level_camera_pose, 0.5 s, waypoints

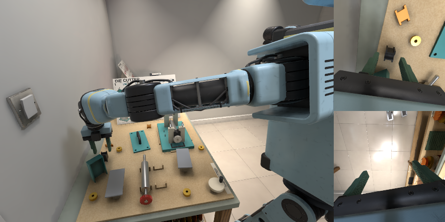R 543 215 888, 0 100 0, -92 0 -39, 110. L -301 448 551, 0 100 0, 98 0 22, 51. Base. Camera 1359, -1 43 90, 100 3 0
R636554472500600500408500461110 L425612388500600500598500522051 B500500500

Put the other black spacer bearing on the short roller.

L425618388500600500598500522051
